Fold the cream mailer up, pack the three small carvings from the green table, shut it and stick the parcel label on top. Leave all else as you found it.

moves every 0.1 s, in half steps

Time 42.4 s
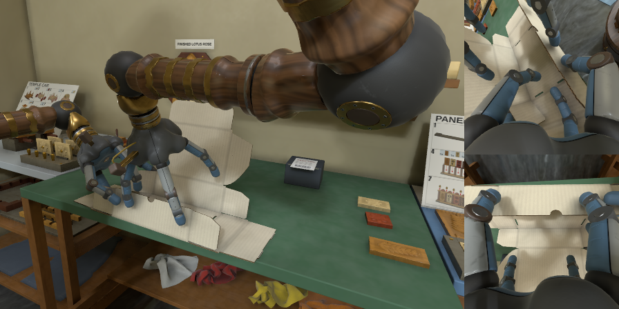C516 R471569407519591536466471590195t500391679i604501681m500610679r390500679e538500316 L441579423572563471463501407154t500561678i515500678m499388676r459501678e330535357

Ri505499498 Lt500480494r484499503
hold
Ri503499498
Ri502500499
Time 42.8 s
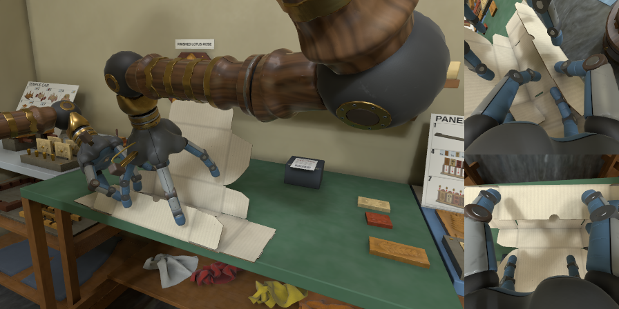C516 R470569407519591536466471590195t500391679i608500680m500610679r390500679e538500316 L441579423572563471463501407141t500548674i515500678m499388676r459500678e330535358

hold
Ri501500500
hold
Lt500514501m501510503r491500501
Lt500524503m501513504r487500502
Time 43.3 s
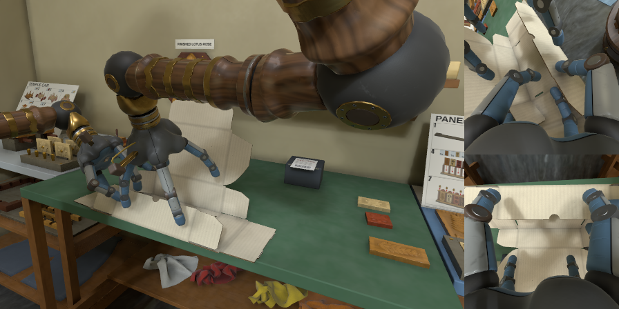C516 R470569407519591536466471590195t500390679i610500679m500610679r390500679e538500316 L441579423572563471463501407147t500555675i515500678m499389676r460501678e330535358

Lt500528503r486499502
Lt500528500r484498503
Lt500522497r484497503
Lt500502498r484496503
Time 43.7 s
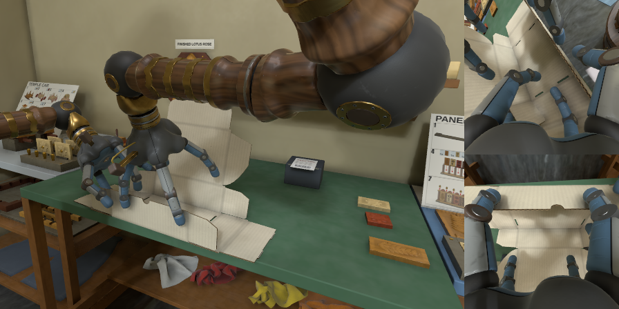C516 R470569407519591536466471590195t500390679i611499679m500610679r390500679e538500316 L441579423573563471463501407179t500590675i515500678m500391677r459501677e330535358

Lt500486500r484495503
Ri498501500
hold
hold
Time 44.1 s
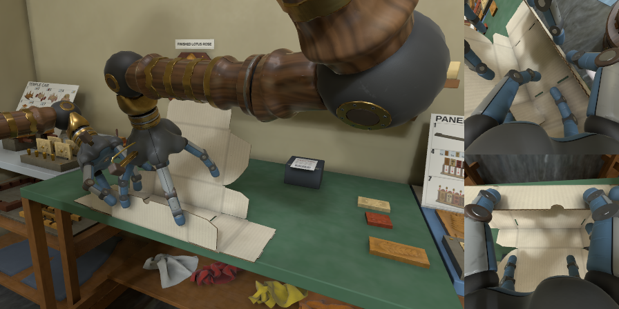C516 R470569407519591536466471590195t500390679i611499678m500610679r390500679e538500316 L441579423573563471463501407165t500576676i515500678m500391677r459500678e330535357

Lt500489500r489500502
R506488493i498502501 Lt500483499r485500503
R515470483 Lt500480498r484499503
R529458471499504502500i500500501 Lt500482497
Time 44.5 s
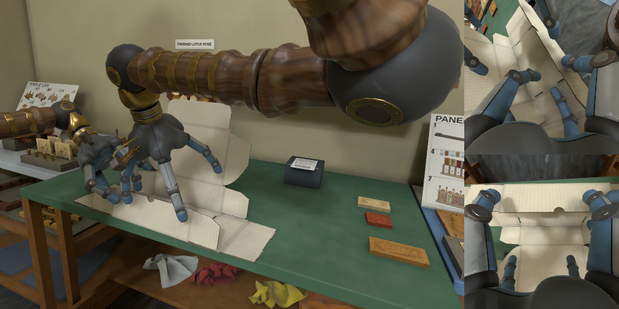C516 R473565405519591536467471590195t500390679i609501679m500610679r390500679e540499315 L441579423572563471463501407151t500562676i515500678m500391677r460501677e330535357

R546456461498508506500i501499500 Lt500490498
R562470457495516511500e537490442 Lt500500499r484498503
R570494457491524516500e532502432
R572512458491528518500e522514423
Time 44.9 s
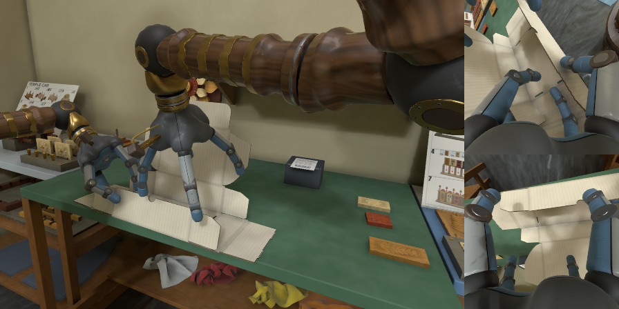C516 R484560397515594531479472594195t500390679i610500679m500610679r390500679e547498302 L441579423573563471463501407151t500562675i515500678m499391677r459500678e330535357

R572518458491528518500e516516421
R572516458491530518500e513512423
R572518458492530521500e510512426
R567518467492528521500e504514435
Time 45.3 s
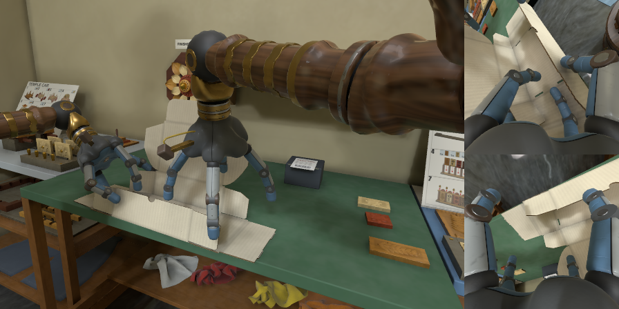C516 R502565387505597522508478597195t500390679i610500679m500610679r390500679e551501284 L441579423572563471463501407151t500562675i515500678m499391677r459500678e330535358

R557518481492524523500e497516451
R545520494492522527500e492516469
R538522504494522527500
R533522507494520527500
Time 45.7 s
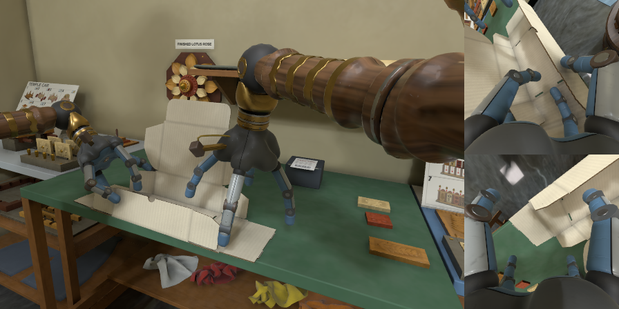C516 R511570386489598517528487595195t500390679i610500679m500610679r390500679e550505275 L441579423572563471463501407151t500562675i515500678m499392677r459500678e330535358

R530522511494518529500
R532522513496518530500
R530522511496520528500
R523516508496516522500
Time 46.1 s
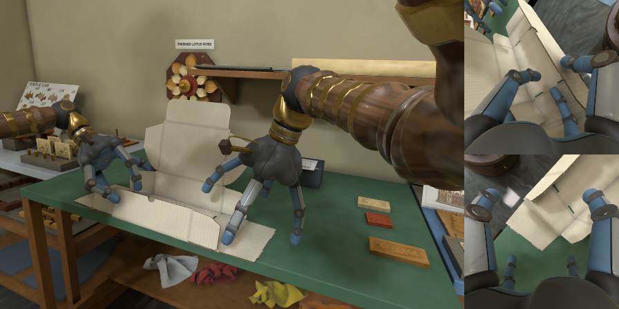C516 R517574388472595516541497591195t500390679i610500679m500610679r390500679e546509273 L441579423572563471463501407151t500562675i515500678m499392677r459500678e330535358

R510508503
hold
R498498499 L501512496499502498500
hold
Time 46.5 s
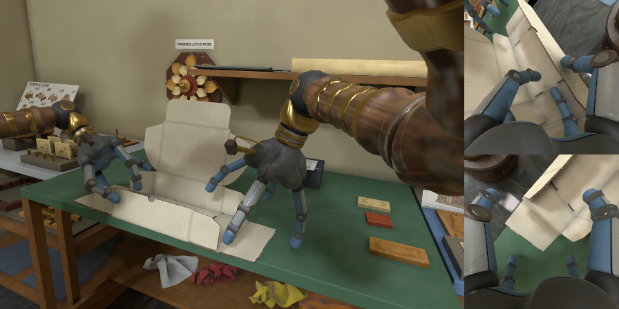C516 R518575389468593516544500590195t500390679i610500679m500610679r390500679e546510274 L441579423572563471462501407151t500563675i515500678m499392677r459500678e330535358

R488500505
R469504514
R454506522e492504529
R447506527e491504533
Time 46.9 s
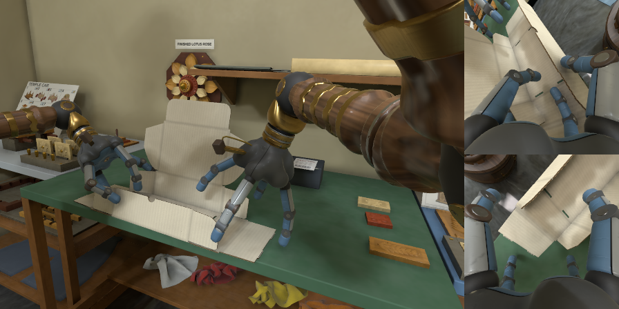C516 R511576392468593516544500590195t500390679i610500679m500610679r390500679e544511277 L441579423572563471462501407151t500563675i515500678m499392677r459501678e330535358

R447506527e486506534
R447506525e485508531
R462504516500502500500
R481500507
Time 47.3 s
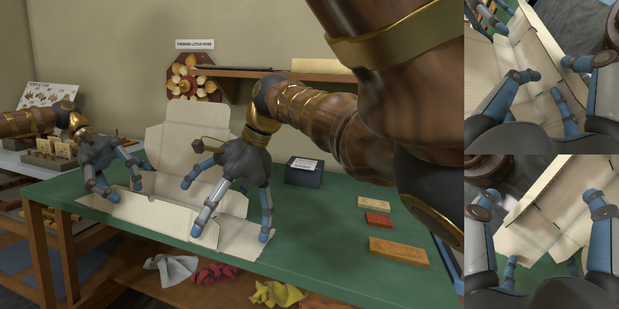C516 R502578397468594515545500589195t500390679i610500679m500610679r390500679e542512283 L441579423572563471462501407151t500563675i515500678m499392677r459501678e330535358

hold
hold
R501500498
Rt500503500m500497500
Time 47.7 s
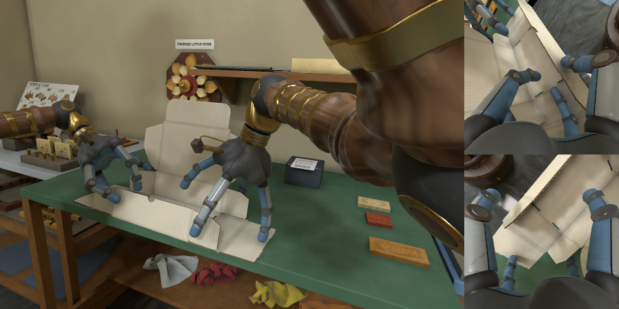C516 R502578397468594516545500589195t500391679i610500679m500610679r390500679e541512283 L441579423572563471462501407151t500563675i515500678m499392677r459501678e330535358

Rt500526507m500483505
Rt500526507m500483505
Rt500526505m500483504
Rt500527503m500483503
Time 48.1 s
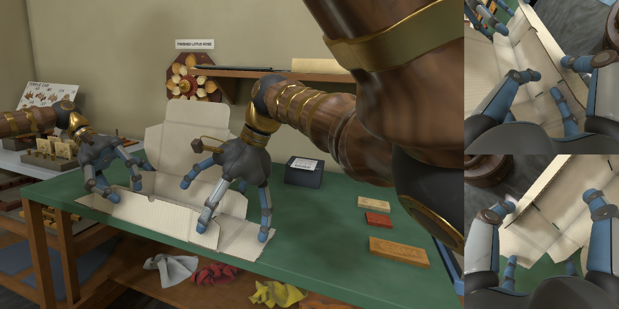C516 R502578397468594516545500589150t500422686i610500679m500591684r390500679e541512283 L441579423572563471462501407150t500563675i515500678m499393677r459501678e330535358

Rt500527501m500483502
Rt500527499m499483502
Rt500527498m499483501 Lt500509501m501508502r490499502
Rt500526496m499483500 Lm501508502r485499503
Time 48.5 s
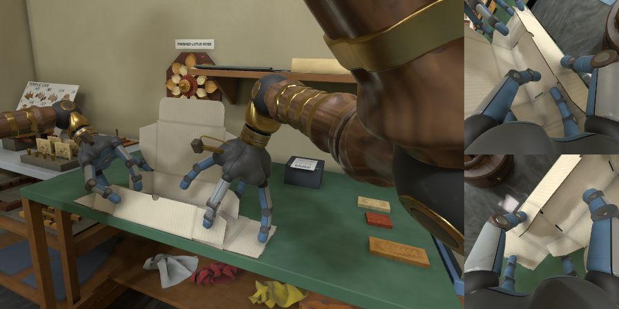C516 R502578397468594515544500590112t500445687i610500679m500578686r390500679e541512283 L441579423572563471462501407147t500563675i515500678m499396679r459500678e330534358

Rt500526494m499483500 Lt500506501m501508502r484499503
Rt500523494m500483499 L500510494m501509502r484498503
Rt500516494m501483498
hold
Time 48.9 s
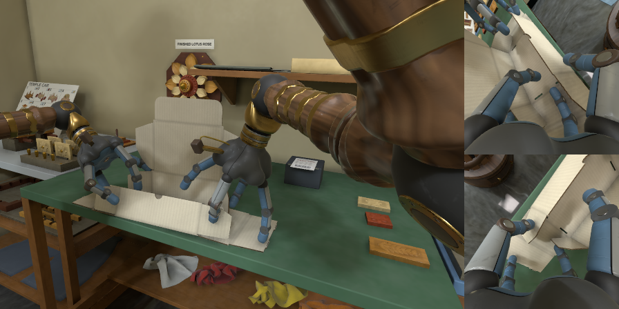C516 R502578397468594515544500590069t500468682i610500679m499557685r390500679e541512283 L441579423573563472463501407153t500569676i515500678m498396678r459499677e330535357

hold
hold
hold
hold
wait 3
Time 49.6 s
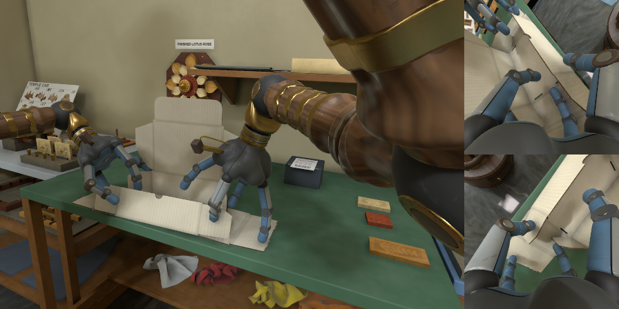C516 R502578397468594515545500590065t500469681i610500679m499554684r390500679e541512283 L441579423573562472463501407153t500569676i515500678m498396678r459499677e330535357

R488502505497500495500
R478506511495500488500
R471508513494500486500t500494497
R469510514494500486500t500491497
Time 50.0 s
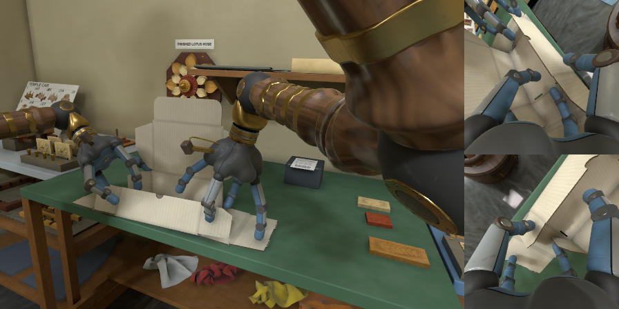C516 R499579398476596511544501590067t500465679i610500679m499552684r390500679e541511288 L441579423573562472463501407152t500569676i515500678m498397678r459499677e330535357

R478508511t500492497
Rt500495497
Rt500503498
Rt500511500
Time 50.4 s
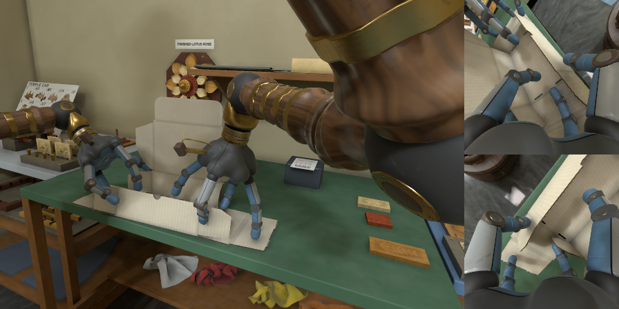C516 R497580399478597510544501590075t500457677i610500679m499552684r390500679e540511291 L441579423573563472463501407152t500569676i515500678m498397678r459499677e330535357

hold
hold
Rt500510501m501492497
Rt500510502m501489499
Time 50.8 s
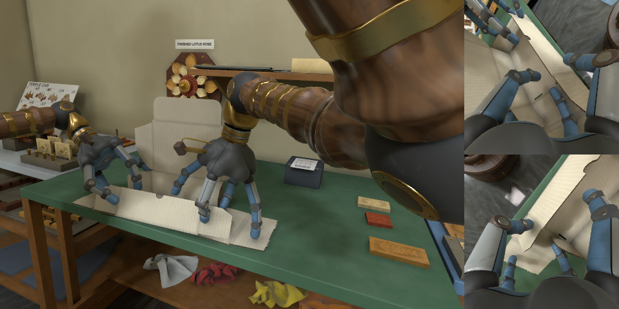C516 R497579399478597510544501590067t500464679i610500679m499551683r390500679e540511291 L441579423573562472463501407152t500569676i515500678m498397678r459499677e330535357

Rt500510502
Rt500510501
Rt500511500
Rt500515498m501497500
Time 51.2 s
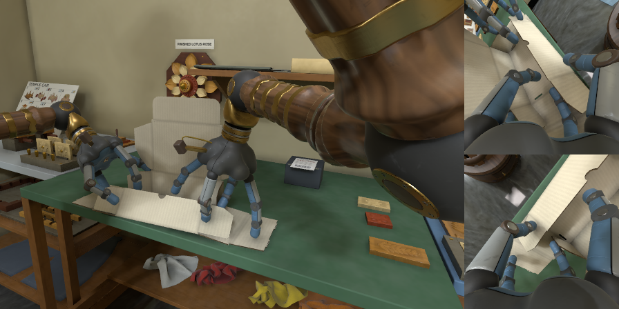C516 R497579399478597510544501590051t500472683i610500679m499542683r390500679e541510291 L441579423573562472463501407152t500569676i515500678m497397678r460499677e330535357

Rt500521492m501495499
hold
Rt500496498m501495499
Rt500491499m501494499
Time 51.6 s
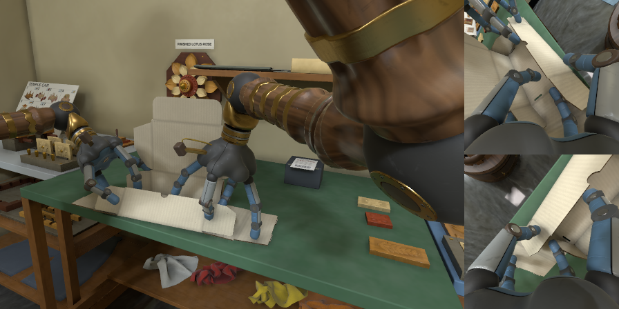C516 R497580399478597510544501590036t500481679i610500679m499537682r390500679e540511291 L441579423573562473464501407154t500569676i515500678m497395678r460499677e330535357

Rt500492498m501493498
Rt500495497m501493498
Rt500501498m501493498
Rt500509499m501494498
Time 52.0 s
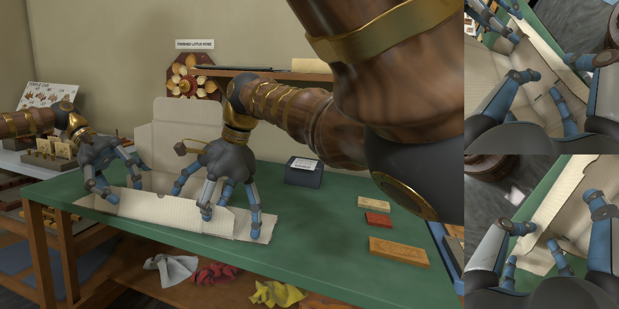C516 R497580399478597510544500590038t500472678i610500679m500530680r390500679e540511291 L441579423573562472464501407154t500569676i515500678m497395678r460498677e330535357

Rt500510501m501494498
Rt500511500m501494498
Rt500511499m501494498
Rt500512498
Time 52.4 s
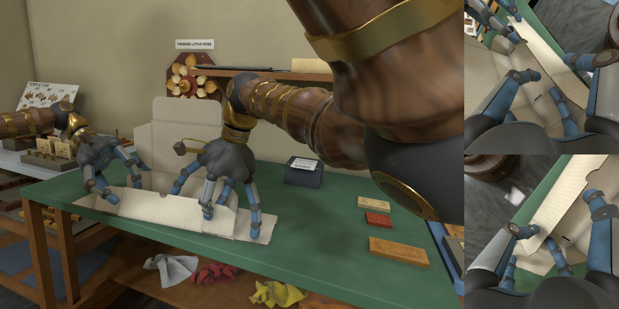C516 R497580399478597510544501590020t500482680i610500679m501522678r390500679e540511291 L441579423573562472464501407154t500569676i515500678m497395678r460498677e330535357

Rt500510497m500497499
Rt500506496
Rt500498496
Rt500492499m499507500
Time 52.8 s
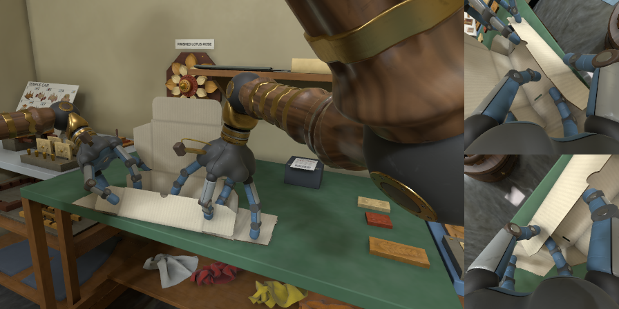C516 R497580399478597510544501590019t500481679i610500679m501520677r390500679e540511291 L441579423573562472464501407154t500569676i515500678m497395678r460498677e330535357

R500498500501500498500t500491499
Rt500482504m499507500
Rt500475507m500508500
Rt500475506m500509501
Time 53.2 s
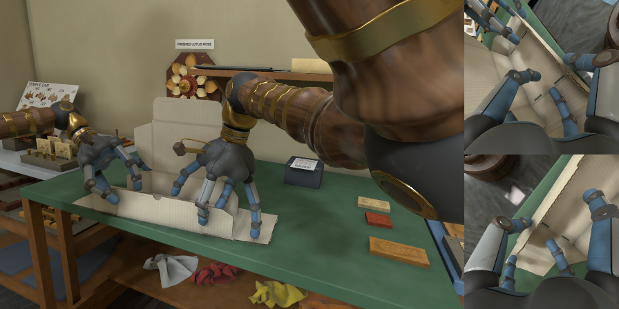C516 R497580399479597510544500590048t500460683i610500679m500528677r390500679e540511291 L441579423573562472464501407154t500569676i515500678m497395678r460498677e330535357

Rt500474503m500510501
Rt500473501m500511501 Lr491502502
Rt500473500m500510502 Lr485504503
Rt500473497m500507501 Lt500498500r484505503
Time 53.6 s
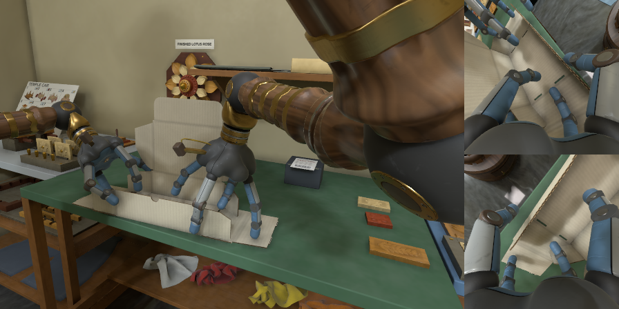C516 R497580399479597510544500590101t500421686i610500679m500542679r390500679e540511291 L441579423572563471462501407154t500570676i515500678m498396678r460499677e330535357

Rt500473495 Lt500497500r484505503
Rt500476494 Lt500496500r484506503
Rt500484496 Lt500495500
Rt500490497
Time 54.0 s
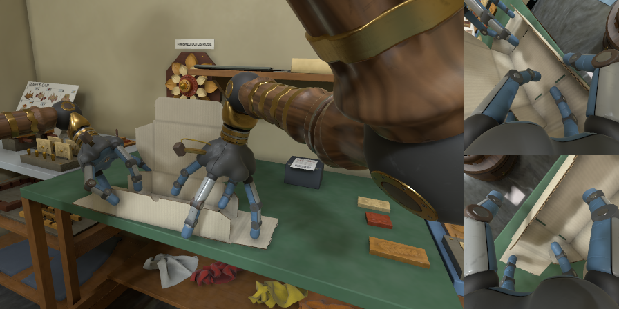C516 R497580399479597510544500590131t500393680i610500679m500544679r390500679e540511291 L442579423572563471462501408152t500569676i515500678m498397678r460501677e330535358

Rt500493498
Rt500494498
R501494498t500497499
R505478497t500499500
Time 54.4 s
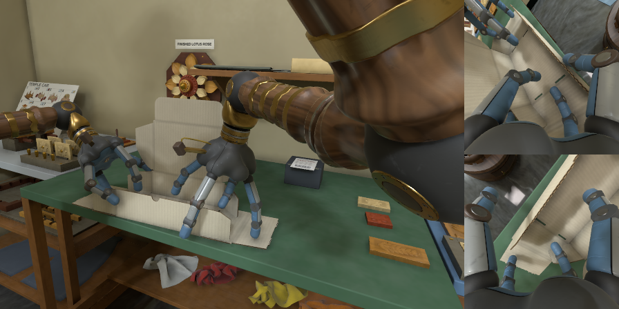C516 R497579399479597510544500590138t500387678i610500679m500544679r390500679e540511291 L442579423572563471462501408151t500568676i515500678m498397678r460501677e330535358

R509464496t500501500e516484502
R514456496e520480503
R519460497501498498500t500501500e518480503
R535480501501492496500e517478507
